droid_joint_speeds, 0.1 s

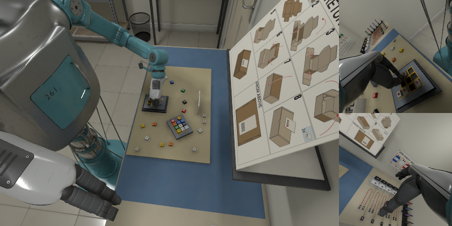R joints 126 54 -80 97 -92 97 -137, 472 -287 529, 0 0 -100, 100 0 0, 96, tips 15 -12 123, 21 106 124, 4 106 125. L joints 8 41 -19 109 68 -73 -50, 358 216 42, 0 0 -100, -26 97 0, 3, tips 15 -32 124, 16 -56 125, 7 -45 63. Torso joints 405. Base. Camera 628 -307 818, -20 52 -83, 95 32 -3

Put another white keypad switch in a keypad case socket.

[0.00, 0.00, 0.00, 0.00, 0.00, 0.00, 0.00, 0.00, 0.000, 0.000, 0.000, 0.000, 0.000, 0.000, 0.000, 0.000, 0.000, 0.00, -0.01, -0.01, -0.01, -0.01, 0.01, -0.01, 0.99, -0.004, 0.030, 0.005, -0.005, -0.028, 0.008, 0.000, 0.000, 0.000, 0.000, 0.000, 0.000, 0.00]
